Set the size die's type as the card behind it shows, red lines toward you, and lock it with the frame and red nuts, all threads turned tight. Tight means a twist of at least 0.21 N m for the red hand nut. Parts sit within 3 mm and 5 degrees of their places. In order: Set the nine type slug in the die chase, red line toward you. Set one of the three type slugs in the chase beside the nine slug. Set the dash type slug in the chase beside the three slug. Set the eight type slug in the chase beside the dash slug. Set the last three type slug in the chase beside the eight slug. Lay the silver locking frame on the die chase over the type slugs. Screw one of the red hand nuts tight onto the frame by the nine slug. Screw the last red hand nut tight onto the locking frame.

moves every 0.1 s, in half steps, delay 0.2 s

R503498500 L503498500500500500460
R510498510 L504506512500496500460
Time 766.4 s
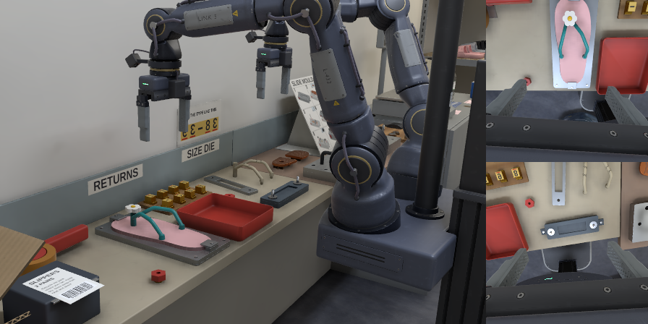C516 R523568650500600500559500581110e601507661 L461576555500600500558500581110e533504527

R522500525 L505516531500492500460
R536500550 L507530556500478500500
R551498570 L510542580500458500460
R562498585 L510552595500442500460
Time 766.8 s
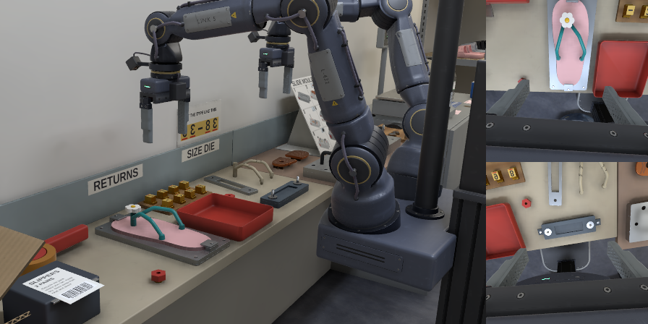C516 R526568653500600500559500581110e603507662 L461579559500600500555500584095e532504528

R570498593 L511558603500436500466
R568500594 L511558603500434503500
R570500593 L511558603500432503500
R571498594 L511560603502432501500
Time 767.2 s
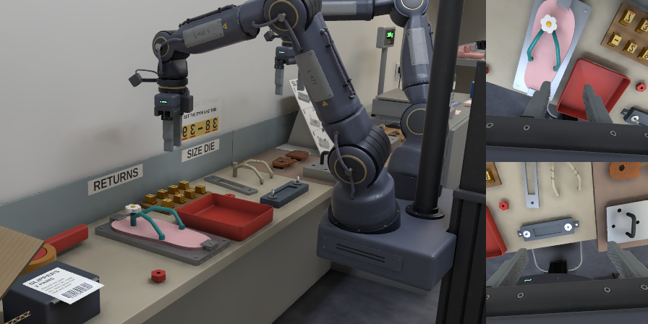C516 R538568671500600500559500581110e615505663 L463590579501600500517500598039e525506535

R570498593 L509558602500434500500
R568498594 L508558603500432500500
R568500594 L510558605502432501500
R566500590 L509558599502434501500
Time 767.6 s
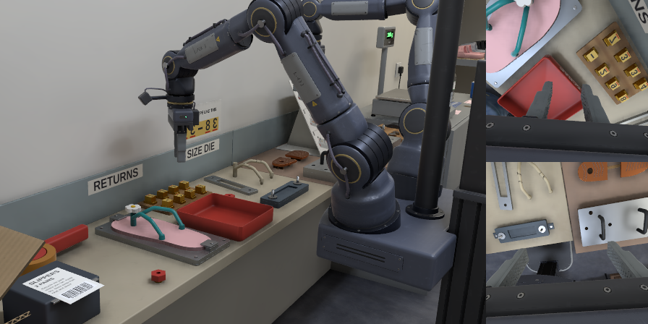C516 R553568691500600500559500581110e625504662 L465603601500600499469501595039e517510550

R564498586 L511560600502432501500
R553498571 L509562589502438501500
R541498553 L507570573502444501500
R524498529 L503564544502462501500
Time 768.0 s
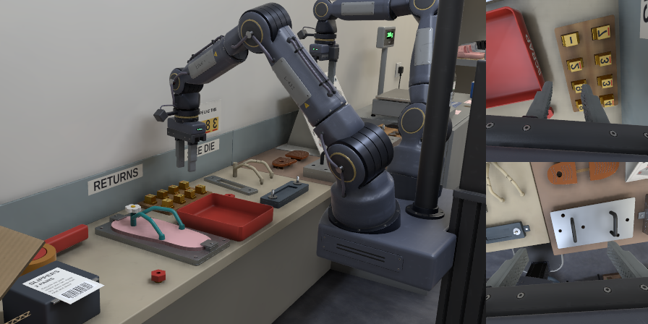C516 R566568710500600500559500581110e629504663 L466616622500600500429500570039e513518569

R510498510 L502554521502480501500
L499530504
L501512498
hold
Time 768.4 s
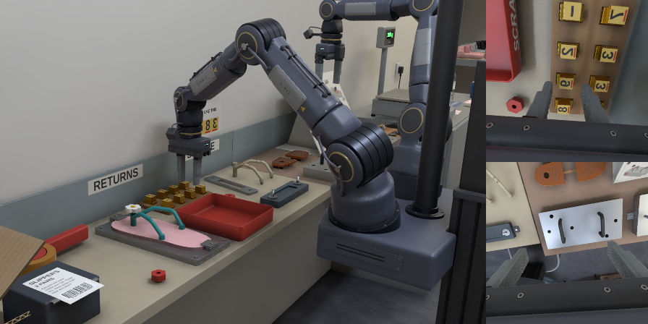C516 R570568715500600500559500581110e629505664 L467629631500600500414500552039e511527582

hold
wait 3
R501496496 L501498496
hold
hold
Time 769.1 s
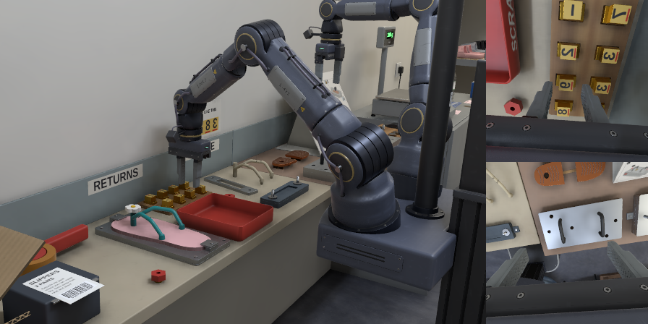C516 R570568715500600500559500581110e629505663 L467629631500600500414500552039e511527581

hold
L501510498
L501520498
L502526497498498499500
L502522497
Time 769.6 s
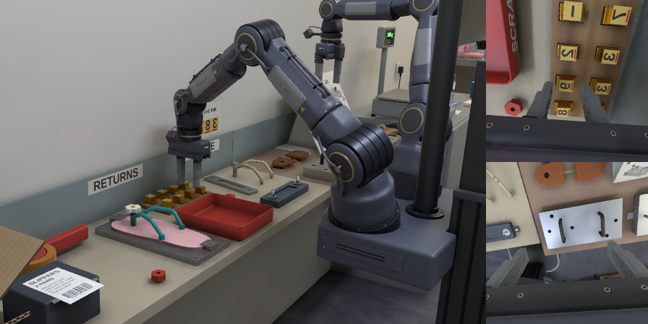C516 R570568715500600500559500581110e629505663 L467629630500600500414500552039e511527581

L501516498
L501510498
L501504498
hold
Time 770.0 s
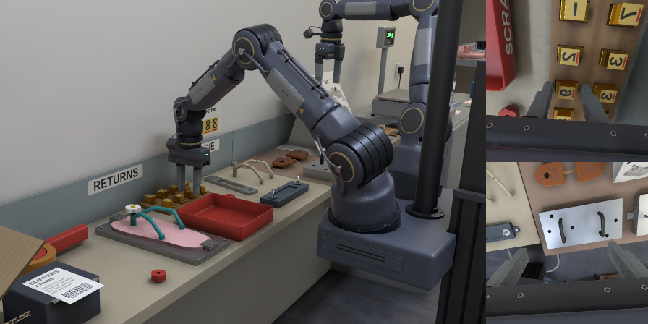C516 R570568715500600500559500581110e629505663 L467635630500600499414501551039e510530583

L501498498500500500461
hold
hold
hold
hold
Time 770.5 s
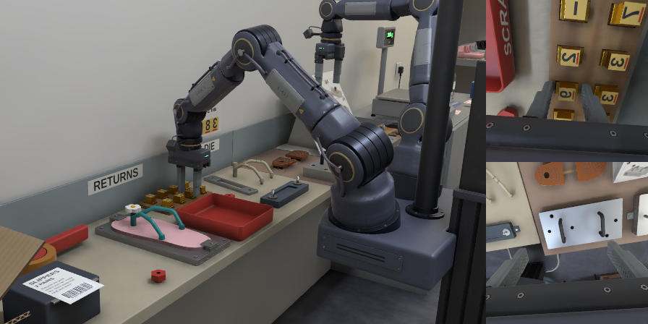C516 R570568715500600500559500581110e629505663 L467635630500600499414501551039e509530583

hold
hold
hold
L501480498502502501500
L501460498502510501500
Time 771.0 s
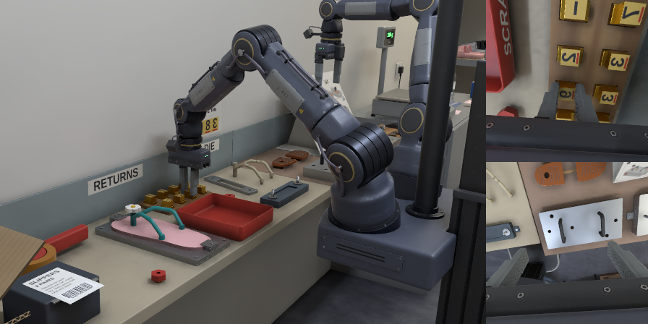C516 R570568715500600500559500581110e629505663 L467635630500600499414501551021e510530583

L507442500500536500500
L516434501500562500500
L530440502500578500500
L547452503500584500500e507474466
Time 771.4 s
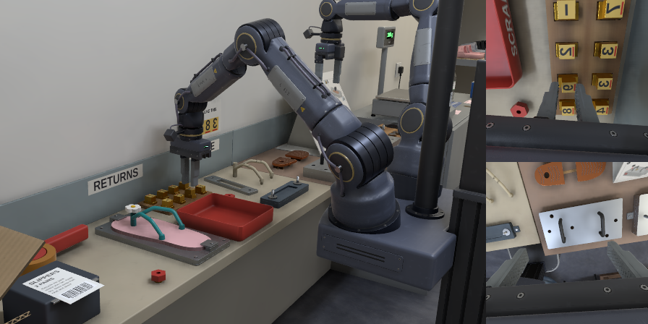C516 R570568715500600500559500581110e629505663 L469625631500600500428500570011e512525579

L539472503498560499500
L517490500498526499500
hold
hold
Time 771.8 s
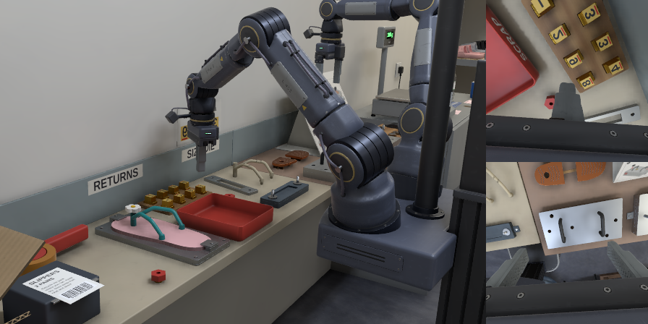C516 R570568715500600500559500581110e629505663 L475618631500600499463501593000e513521574

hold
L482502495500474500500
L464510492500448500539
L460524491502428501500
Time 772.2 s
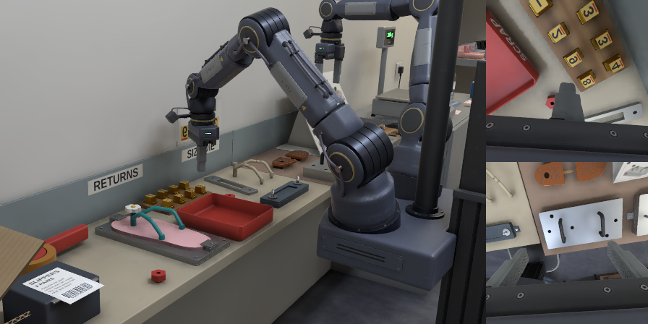C516 R570568715500600500559500581110e629505663 L474619631500600499458501591000e513521575

L470538494502424501500
L483542496502436501500
L495538497500458500500
L500524497500478500500
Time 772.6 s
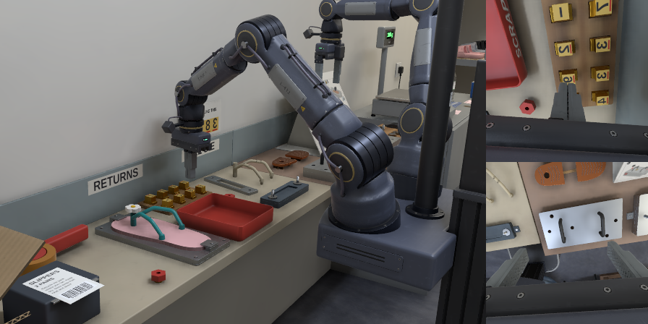C516 R570568715500600500559500581110e629505663 L468626630500600500420500560014e511525580

hold
hold
hold
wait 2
L501510498502500501500
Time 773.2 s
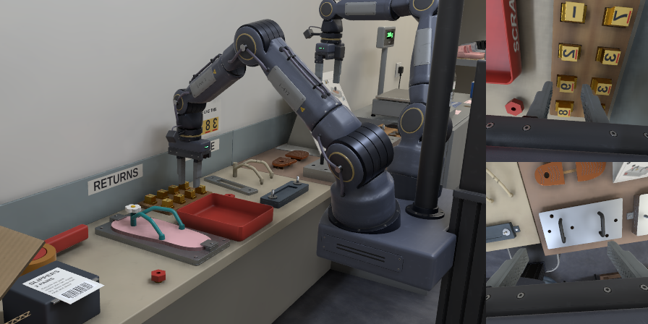C516 R570568715500600500559500581110e629505663 L467629630500600500414500551039e511527581

L500520500
L501526498
L501524498
L501516498
L501510498
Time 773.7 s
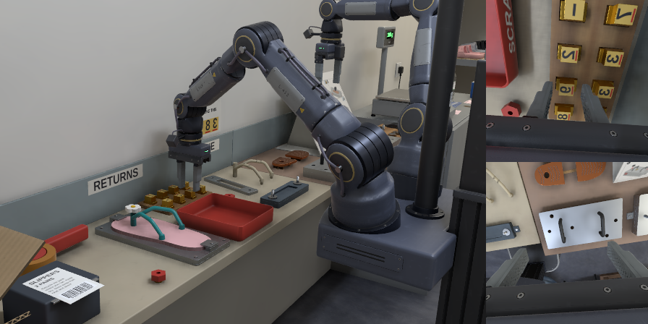C516 R570568715500600500559500581110e629505663 L467633630500600500414500551039e510529582

hold
hold
L501498498500500500461
hold
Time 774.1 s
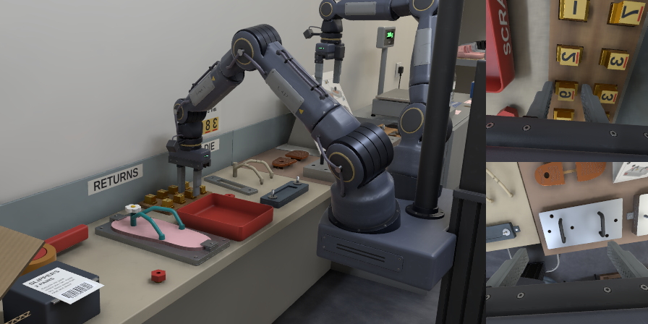C516 R570568715500600500559500581110e629505663 L467635630500600500414500551039e509530583

hold
L501500498
hold
hold
hold
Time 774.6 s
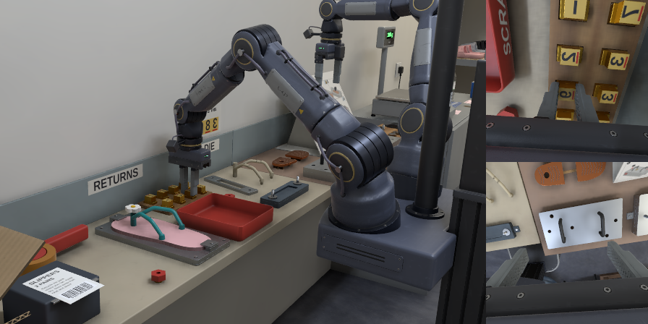C516 R570568715500600500559500581110e629505663 L467635630500600500414500551022e509530583

hold
L501480498500502500500
L501460498500508500500
L507440500500534500500
L516432501500562500500
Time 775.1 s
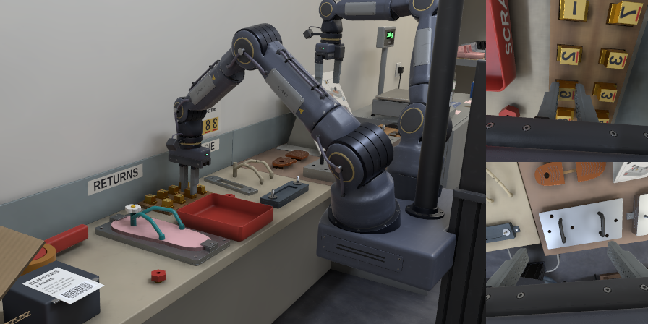C516 R570568715500600500559500581110e629505663 L467633630500600500415500552021e510529583

L532440503500578500500
L547454503500584500500
L557468506500586500500e508478471
L563478505500586500500
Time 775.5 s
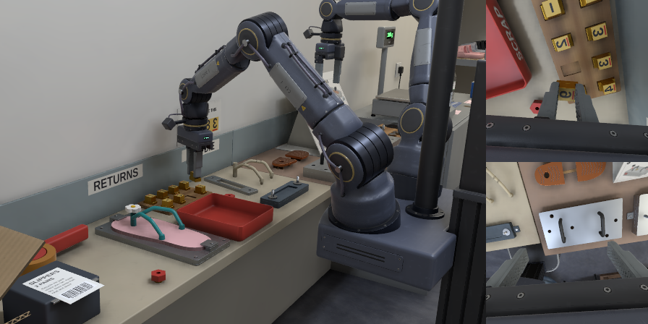C516 R570568715500600500559500581110e629505663 L472621631500600500446500584021e512523577

L565488504500586500500
L569494507500584500500
L570498508500586500500
L568498508498586499500
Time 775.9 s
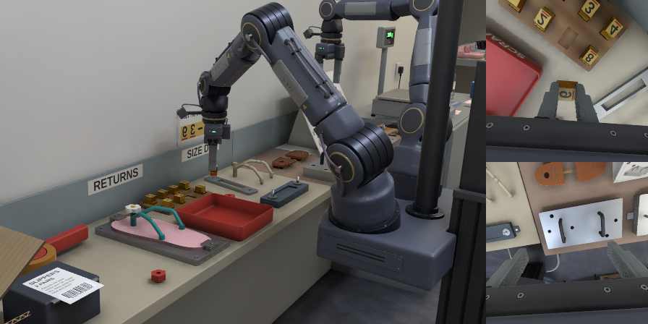C516 R570568715500600500559500581110e629505663 L485617632499600500506500600021e514518572

L566498507498586499500
L567498505500584500500
L569498507501584498500
L569498507501584498500
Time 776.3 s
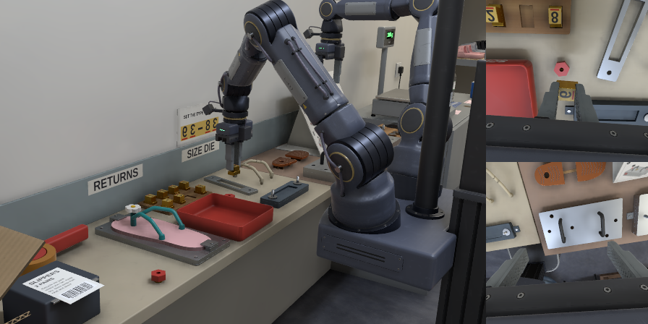C516 R570568715500600500559500581110e629505663 L499617634500600500563500577021e516516570

L567500505500584500500e493506500
L569498507500588500500
L566498507500584500500
L567502505500584500500
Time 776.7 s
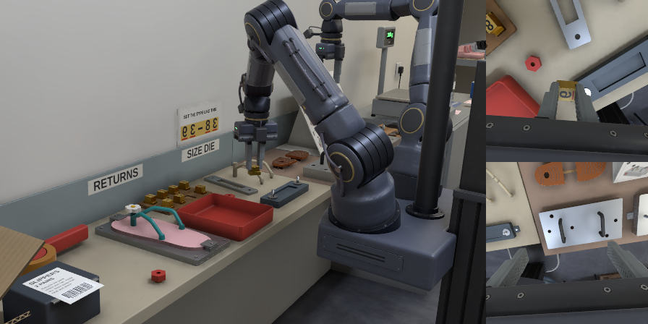C516 R570568715500600500559500581110e629505663 L513617636500600500597500526021e516516569

L567514505500586500500
L560526505500580500500
L539536503500554500500
L522538500500528500500
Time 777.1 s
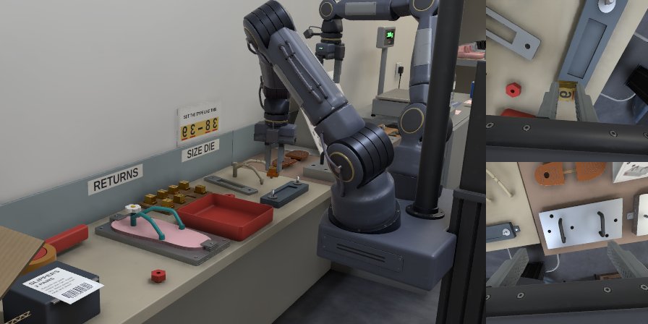C516 R570568715500600500559500581110e629505663 L527619638500600500594500466021e515518572

L506524499
L501506498501502498500
hold
L501498498500500500500
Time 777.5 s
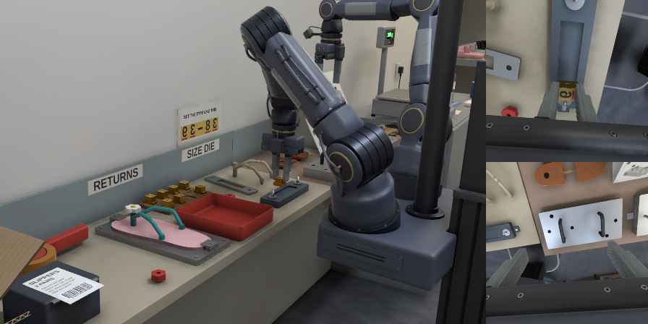C516 R570568715500600500559500581110e629505663 L531625638500600500586500449021e514521576

hold
hold
L500504497
L500512497
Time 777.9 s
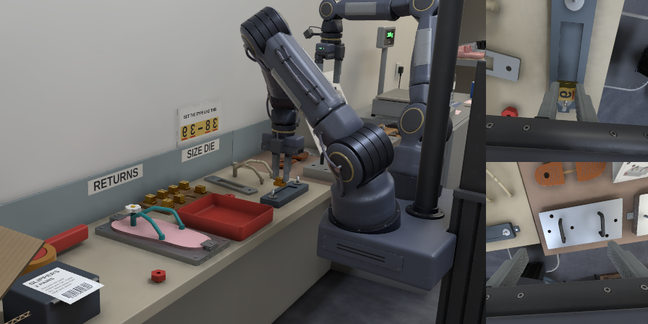C516 R570568715500600500559500581110e629505663 L531625638500600500586500448021e514521577

L501520496499500502500
L501522496
L500518497
L500514497
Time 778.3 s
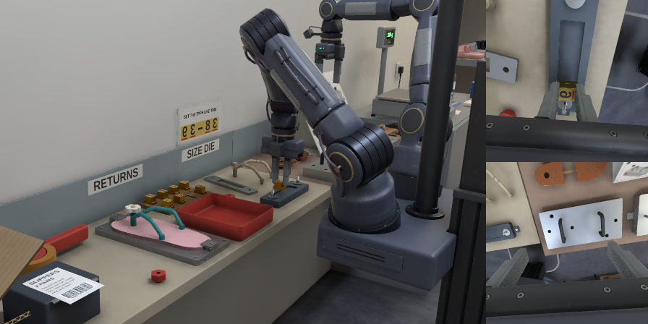C516 R570568715500600500559500581110e629505663 L531629638499600499586500448021e513522578

L500510497
L501508496
L499506494
L499504494
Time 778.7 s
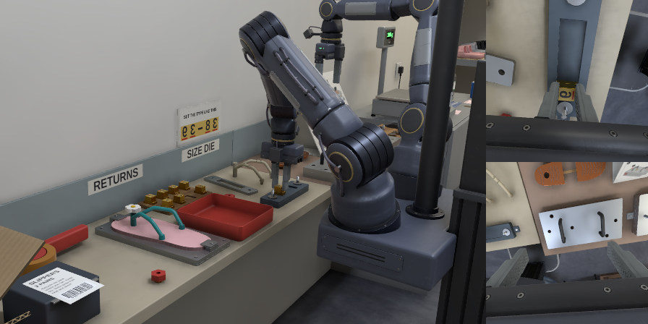C516 R570568715500600500559500581110e629505663 L531632638499600499586500448021e513524580

L499504494
L501504496
hold
hold
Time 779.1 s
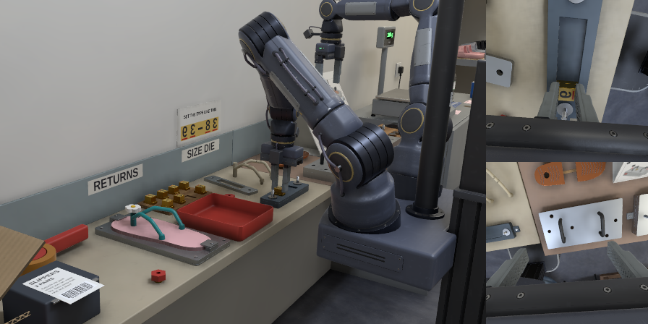C516 R570568715500600500559500581110e629505663 L531633637500600500586500448021e513524580

L500500497500500500512
hold
hold
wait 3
L501496498500500500506
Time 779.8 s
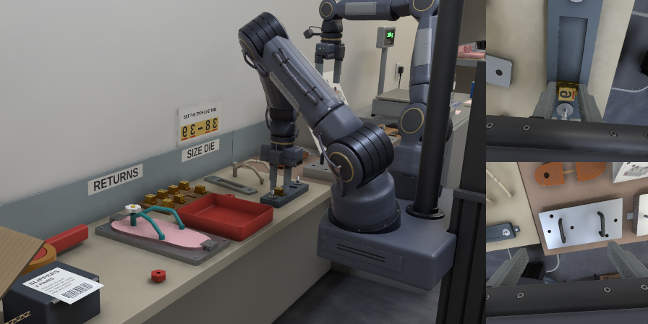C516 R570568715500600500559500581110e629505663 L530633637500600500586500448033e513524580

L500474497500498500500
L495450497500490500500
L477440494500466497500
L455446491499438494500
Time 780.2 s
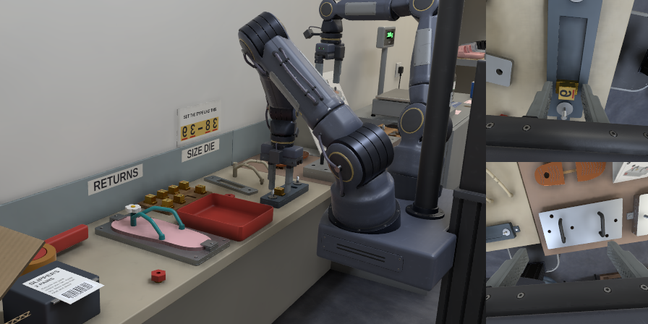C516 R570568715500600500559500581110e629505663 L530632637500600499586500449039e513523579

L438462488499422492500e492490463
L429480487499414492500e487498469
L426494487500414493500e486502475
L425498489503414492500
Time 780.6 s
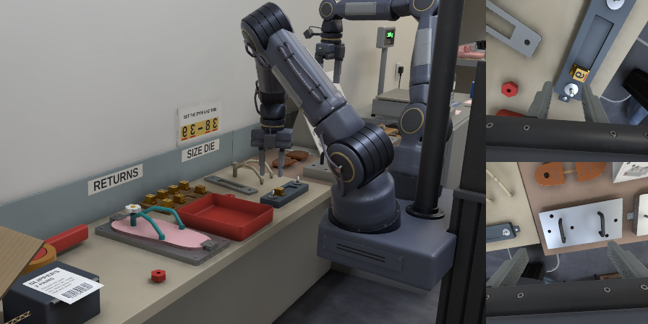C516 R570568715500600500559500581110e629505663 L520620636504600499600496492039e513519570

L425498489505414493500
L422498489505414493500
L424498491505416493500
L421498491506412495500
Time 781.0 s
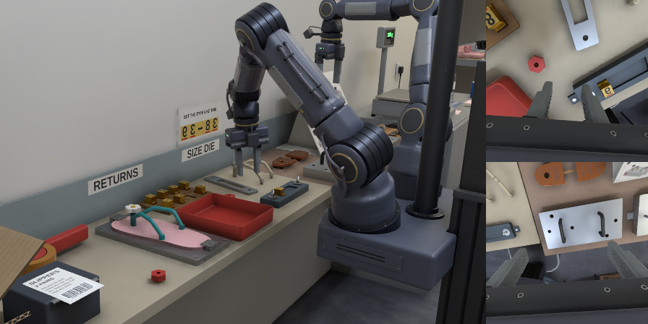C516 R570568715500600500559500581110e629505663 L504620634508599505585490552039e511519565

L422498489508412496500
L422498489508414499500
L419498490508412499500
L421498491510414500500
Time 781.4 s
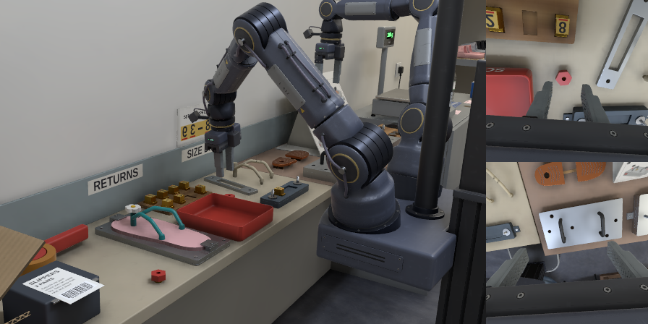C516 R570568715500600500559500581110e629505663 L490620632507599514545485588039e510519563

L418498489509414501500
L417498486508412503500
L417498486507412505500
L419500487508412506500
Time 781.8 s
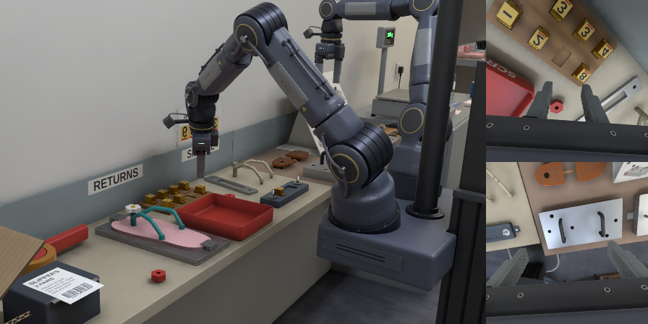C516 R570568715500600500559500581110e629505663 L471620630495598521477478595039e511518565

L420512485508416506500
L430524485505424506500e495524545
L452536488502448504500e490528539
L476538496502476504500
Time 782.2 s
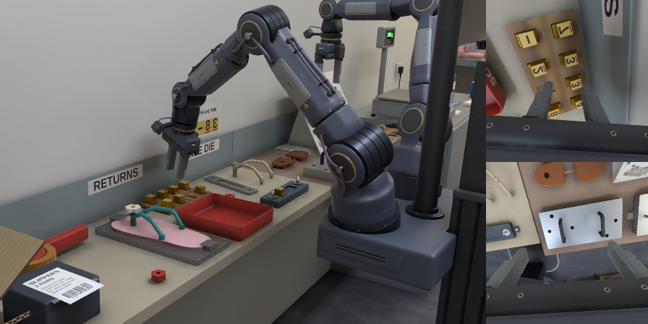C516 R570568715500600500559500581110e629505663 L456621628481596519432473568039e512519571

L493526495502492501500
hold
hold
L503500500
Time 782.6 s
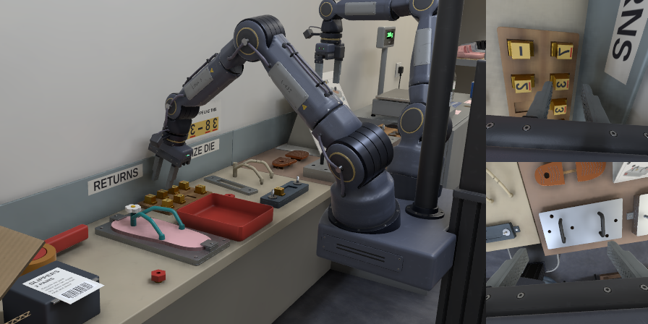C516 R570568715500600500559500581110e629505663 L449628627475596515418470549039e511524576

hold
L503510500
L501520498499502502500
L501526498
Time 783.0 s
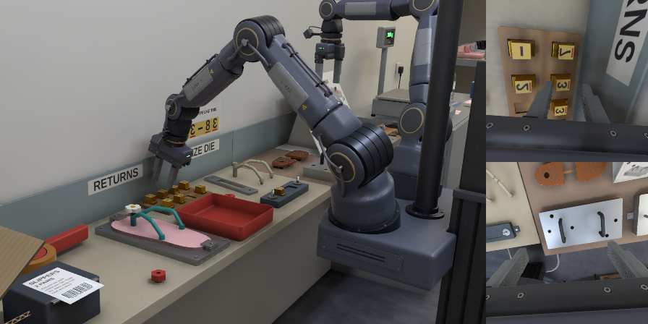C516 R570568715500600500559500581110e629505663 L449628627475596515418470549039e510524577

L501524498
L501518498
L501510498
L501504498
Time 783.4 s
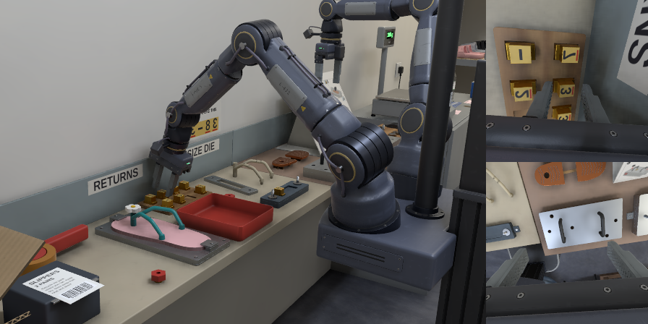C516 R570568715500600500559500581110e629505663 L449633627474595515418470550039e509526578

hold
hold
L501498498500500500461
hold
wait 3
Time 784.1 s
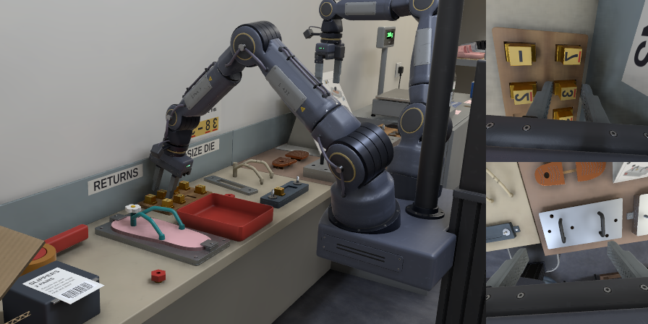C516 R570568715500600500559500581110e629505663 L449635627474595515418470550039e509527579

hold
hold
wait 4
L501496498
L501480498500502500500
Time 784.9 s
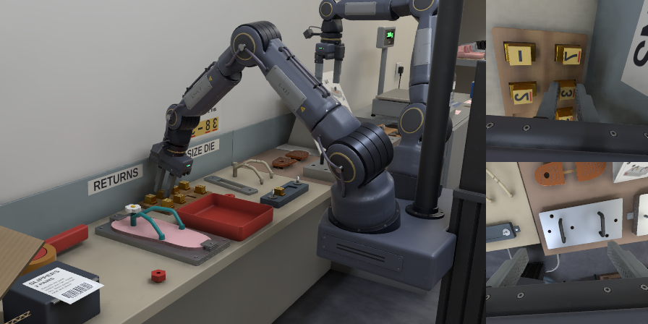C516 R570568715500600500559500581110e629505663 L449634627474595515418470550023e509527579

L503460500500508500500
L514436505498532499500
L530424506498558496500
L551434511498576496500
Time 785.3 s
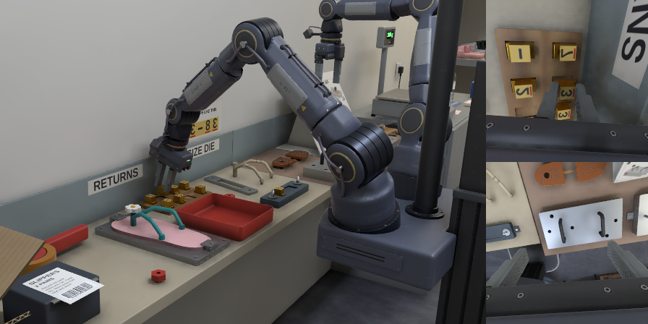C516 R570568715500600500559500581110e629505663 L449629627475596516421471554023e510525577

L570454515498584496500
L585474518497588498500
L591488517497588498500
L593496517496590499500
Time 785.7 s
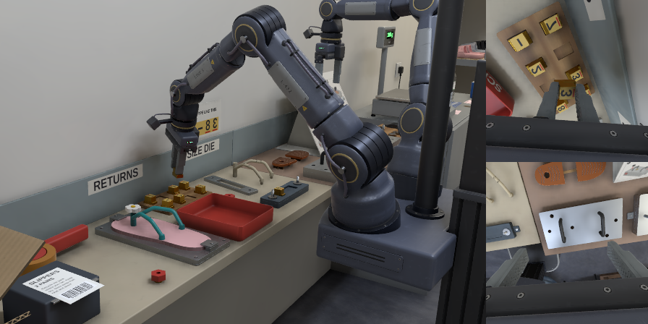C516 R570568715500600500559500581110e629505663 L461617630488596524460474588023e510520565

L589498516496586499500
L589498516496588499500
L592500515496588499500
L591498513497588500500e489512505
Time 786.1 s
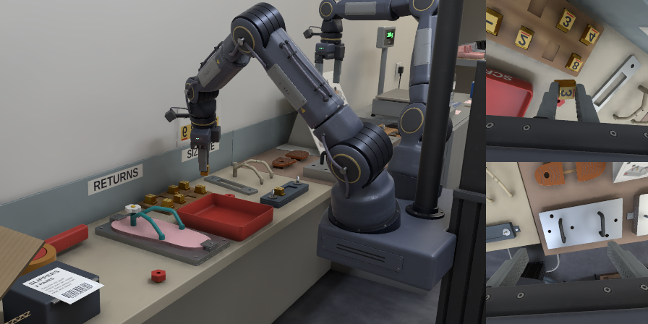C516 R570568715500600500559500581110e629505663 L480617634504597523520477595023e509519561

L588498513497586500500
L587498512498588503500
L587500512498588503500
L588498513498588503500
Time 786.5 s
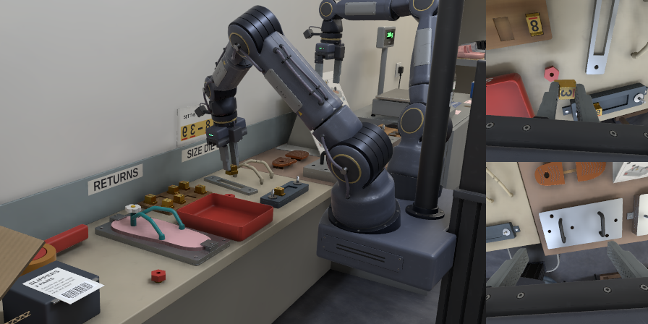C516 R570568715500600500559500581110e629505663 L498617637515598514573479565023e508521562

L585498511498586503500
L584498512500586503500
L584500512500588503500
L580510512500584503500
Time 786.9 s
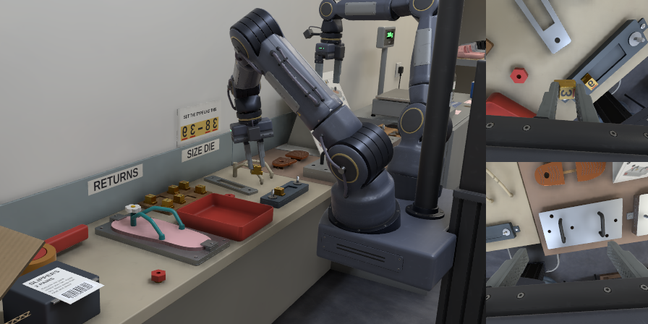C516 R570568715500600500559500581110e629505663 L516617639517598501598482509023e508522568

L574522510502576504500e502522546
L550534506502550501500
L525538503502522501500
L507524500500506500500
